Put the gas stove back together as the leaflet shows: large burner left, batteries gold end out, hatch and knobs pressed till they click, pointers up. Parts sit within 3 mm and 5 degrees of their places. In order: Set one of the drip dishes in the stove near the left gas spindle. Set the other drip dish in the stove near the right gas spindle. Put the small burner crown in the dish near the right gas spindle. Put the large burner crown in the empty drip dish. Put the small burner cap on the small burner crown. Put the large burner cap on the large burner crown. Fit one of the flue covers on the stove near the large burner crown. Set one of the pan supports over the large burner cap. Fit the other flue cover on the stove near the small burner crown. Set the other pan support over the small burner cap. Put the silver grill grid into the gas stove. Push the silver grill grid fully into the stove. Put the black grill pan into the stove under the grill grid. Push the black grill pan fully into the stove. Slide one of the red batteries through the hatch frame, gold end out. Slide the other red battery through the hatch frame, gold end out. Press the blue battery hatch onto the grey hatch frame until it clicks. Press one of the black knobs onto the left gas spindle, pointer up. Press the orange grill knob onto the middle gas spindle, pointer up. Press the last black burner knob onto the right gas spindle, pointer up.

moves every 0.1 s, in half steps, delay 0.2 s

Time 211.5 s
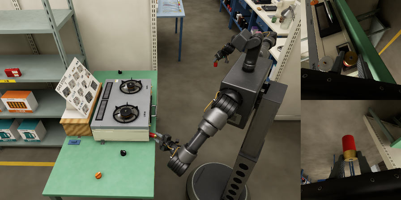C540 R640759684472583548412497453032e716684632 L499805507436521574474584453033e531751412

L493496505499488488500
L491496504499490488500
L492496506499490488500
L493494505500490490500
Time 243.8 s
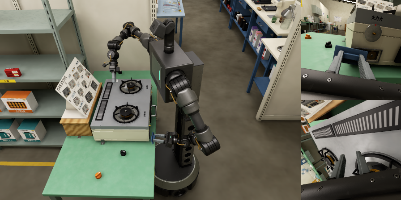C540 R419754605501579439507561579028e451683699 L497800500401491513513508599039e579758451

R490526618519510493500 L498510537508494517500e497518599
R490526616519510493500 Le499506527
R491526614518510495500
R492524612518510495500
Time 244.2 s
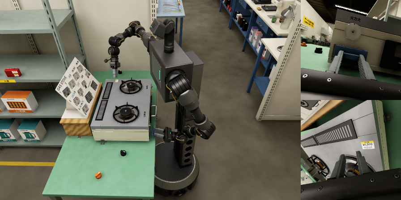C540 R418759630501585448515551585028e463684705 L497802514406466503503500600039e582767486

R492528616518512495500
R489530620518512495500
R489532620518512497500
R490532618519512497500
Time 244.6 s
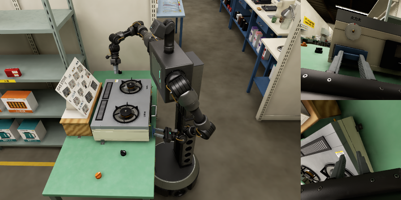C540 R416764653501591458524540588028e469686707 L497802514406466503503500600039e582768486

R491534614519512497500
R490536611519512497500
R488540615519512497500
R488542615519512497500
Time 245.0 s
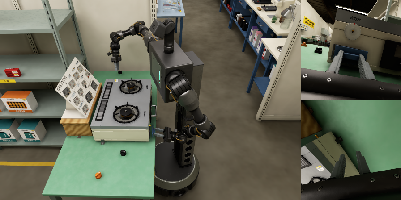C540 R415770676500595469532529590028e472686708 L497802514406466503503500600039e582768486

R489544613519512497500
R490548611519514499500
R489552607519514499500
R490556603519514499500
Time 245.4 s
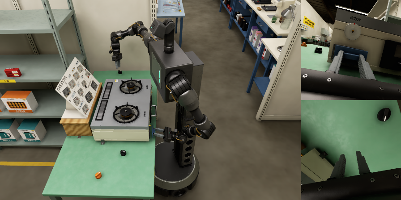C540 R413778697501598479540519590028e469687707 L497802514406466503503500600039e582768486

R489562599519512499500e447516475
R488562586518510501500
R487554569516508502500
R493538546510506501500
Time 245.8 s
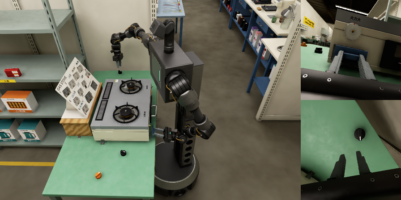C540 R412790721501600492550506587028e460690703 L497802514406466503503500600039e582767486

R496518522
R496504505504502501500
R499500498
hold
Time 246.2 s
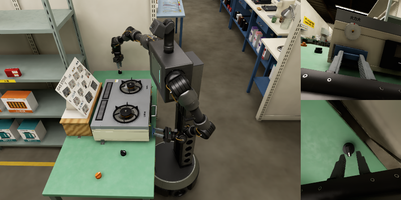C540 R410798731500600499553501585028e453695699 L497802514406466503503500600039e582767486

R500500500
hold
hold
L505500495500494492500
L510500493502488484500
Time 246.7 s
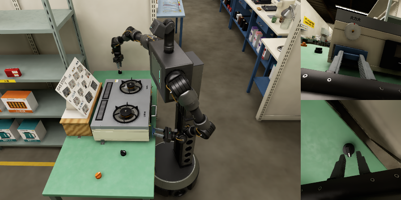C540 R410798731500600500554500584028e454694699 L497802514406466503503500600039e582767486

L510500494502490486500
hold
hold
hold
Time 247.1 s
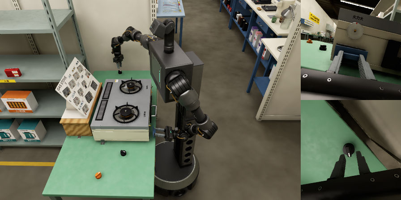C540 R410798731500600500554500584028e454694699 L498802513404473498498499600039e585766484

hold
hold
L496500499
L492500500
L490500499
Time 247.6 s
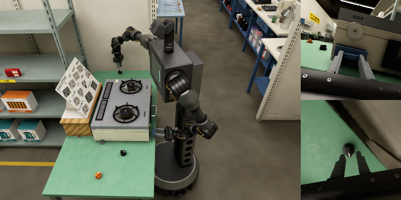C540 R410798731500600500554500584028e454694699 L498802513404474498498499600039e585766484

L494500500
L498498501
L499494504
L500492506
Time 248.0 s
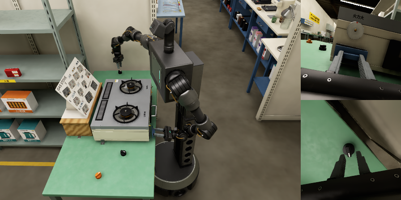C540 R410798731500600500554500584028e454694699 L496802513404474498498499600039e584766484

L500492508499500502500
L498496506500502506500
L498498501500504508500
L496500499501506513500
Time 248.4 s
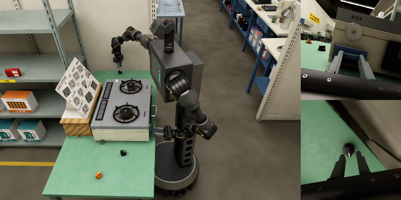C540 R410798731500600500554500584028e454694699 L496800514404473498498500600039e584766484

L494500498500506515500
L494502498501506513500
L496502499499504510500
L496504499500502508500
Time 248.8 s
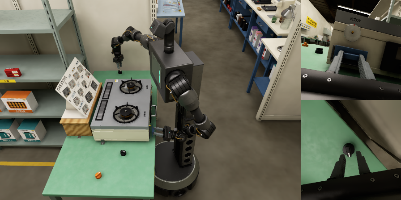C540 R410798731500600500554500584028e454694699 L496800515406466501501499600039e582768487

L497504497500500506500e498502522
L493502496501500504500e501500513
L492500498
L488500499
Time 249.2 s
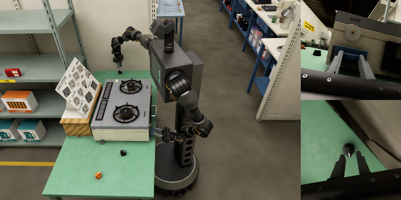C540 R410798731500600500554500584028e454694699 L495801514408460503503500600039e580769491

L487500501
L488500499
L488500499
L484500500
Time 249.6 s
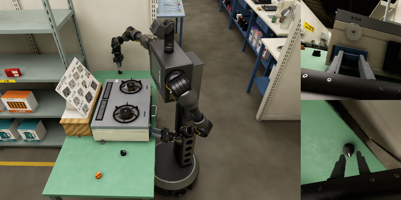C540 R410798731500600500554500584028e454694699 L493801514409459503503499600039e579769491

L481500501
L477500500
L471498500
L469498500
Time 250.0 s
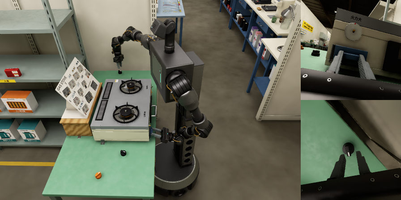C540 R411798731500600500554500584028e454694699 L493801514409459504505499600039e579769490

L465498500
hold
L494502500501500498500
L494500500501498498500
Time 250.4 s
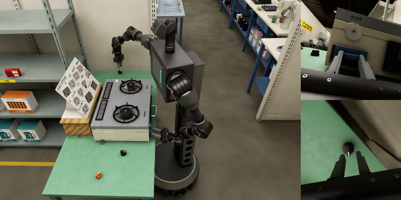C540 R411798731499600500554500584028e454694699 L492801514409459505506499600039e578770489

hold
hold
R501498498 L492496500499496502500
hold
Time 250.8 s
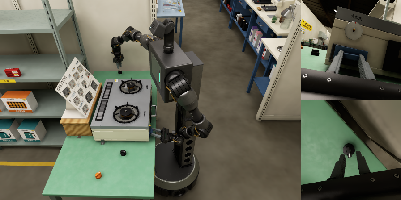C540 R410799731500600500554500584028e454694699 L492802514409460505506499600039e579769489

hold
L487498501500496500500
L481498501
L475498501
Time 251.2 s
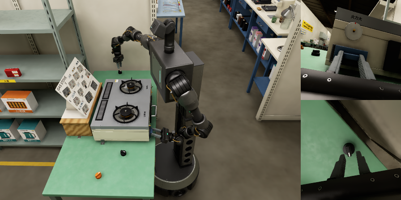C540 R410798731500600500554500584028e454694699 L492801514409459504505499600039e579769490

R499502502 L471498500
L466498501
L465498500
L462498502
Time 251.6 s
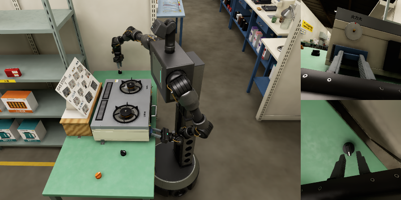C540 R411798730500600500554500584028e454694699 L492801514409459504505499600039e578769490

L460498501
hold
hold
L458496501
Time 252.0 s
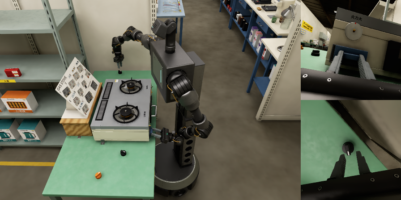C540 R411797730499600500554500584028e454694699 L492801514409459504505499600039e578770490

hold
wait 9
L485500500500498500500
L484496500500496500500
L492496500
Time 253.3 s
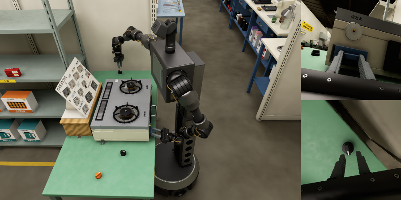C540 R411797731499600500554500584028e454694699 L492801514409459504505499600039e578770490

L501496498
L502496499
hold
R498500499
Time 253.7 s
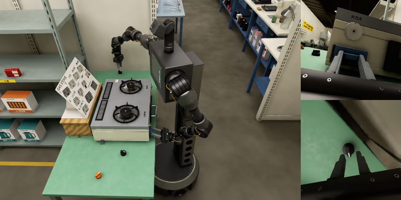C540 R410798731500600500554500584028e454694700 L492801514409459504504499600039e579769490

L502500499
hold
R502500501
hold
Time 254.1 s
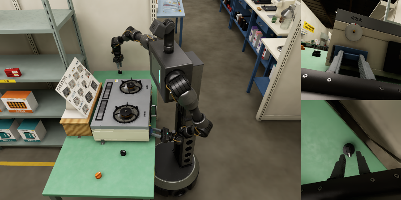C540 R410798731500600500554500584028e454694699 L493801514409459503503499600039e579769491

L510500501
L521500500
L529500500
L529500500
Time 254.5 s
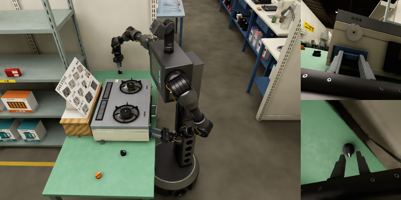C540 R410798731500600500554500584028e454694699 L493801514409459503503499600039e580769491

L529500500
L525500501
L516500500
hold
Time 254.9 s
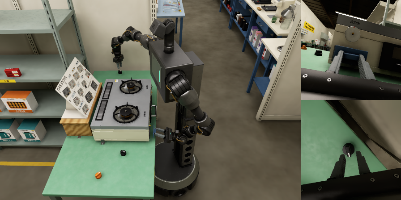C540 R410798731500600500554500584028e454694699 L499801514409459503503499600039e584767493

hold
hold
L485504496500496494500
L471506492499492489500
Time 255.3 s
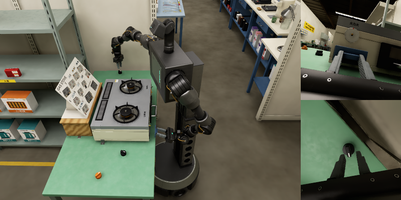C540 R410798731500600500554500584028e454694699 L501801514409459503503499600039e585766494

L463506490499490487500
L467506491501490490500
L479504494
L492502498501498498500
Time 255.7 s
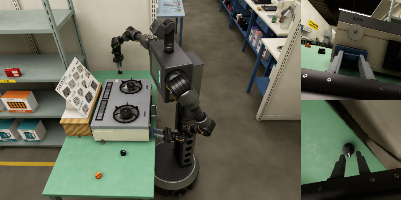C540 R410798731500600500554500584028e454694699 L496802512406465498498500600039e584767491

hold
hold
hold
L496500499
L492498500
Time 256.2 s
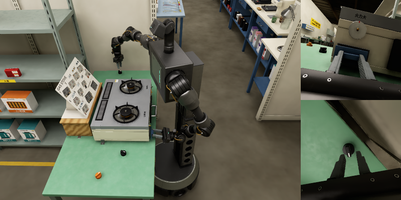C540 R410798731500600500554500584028e454694699 L494803512406467496496499600039e583767491

L492498500
L494500500
L497498503
L498494506
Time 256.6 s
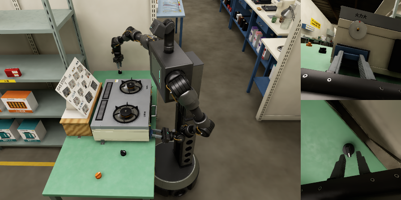C540 R410799731500600500554500584028e454694699 L493802512406467496496499600039e582768490

L500492508
L500492506
L498492506501502504500
L497492503501506511500
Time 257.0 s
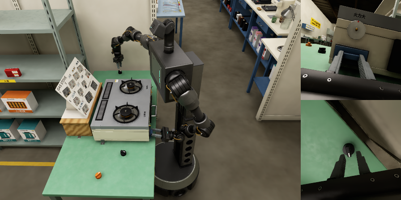C540 R410798731500600500554500584028e454694699 L492802513405468496496500600039e582768490

L495494503502508515500
L493494502503508518500
L493494502503508518500
L493496502502506515500
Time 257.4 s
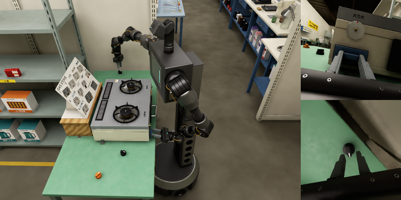C540 R410798731500600500554500584028e454694699 L492802513407463499499500600039e581768490

L491498502501502513500
L489498501502500509500
L485498500500500506500
L481498501
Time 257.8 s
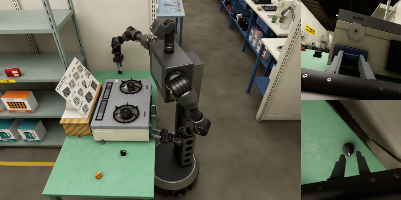C540 R411798731500600500554500584028e454694699 L492802513411455501502500600039e578770495

L477498500
L473498501
L468498502
L464498502
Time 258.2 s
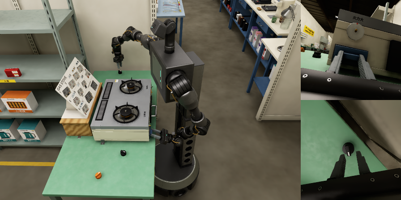C540 R411798731500600500554500584028e454694699 L492802513411454502503499600039e577770497

L460498501
L494500500500500500500
hold
hold
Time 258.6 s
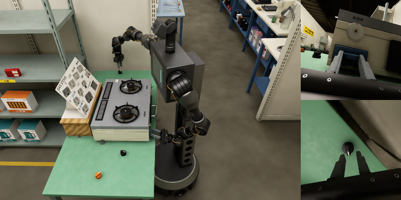C540 R411798731499600500554500584028e454694699 L492802513412453503503500600039e576771496

hold
R501498498
hold
L490498499500498500500
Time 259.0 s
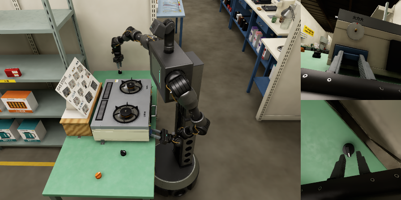C540 R411798731500600500554500584028e454694699 L492802513411454503503500600039e577770496

L485498500
L479498500
L473498501
R498502501 L468498502
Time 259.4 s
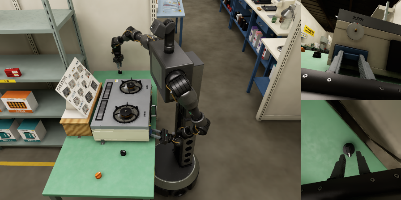C540 R410798731500600500554500584028e454694699 L492802513411454502503500600039e577770496

L466498501
L465498500
L462498502
L460498501
hold
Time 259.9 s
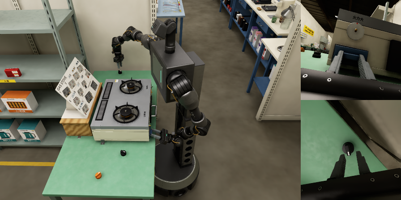C540 R411798731499600500554500584028e454694699 L492802513411454503503500600039e577770496

hold
L458498501
hold
hold
hold
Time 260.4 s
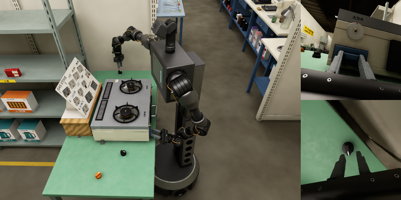C540 R411798731499600500554500584028e454694699 L492802513411454503503500600039e576770496

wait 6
L458498501502498501500
hold
hold
L487498501
L486496498
L494494498
L503494497
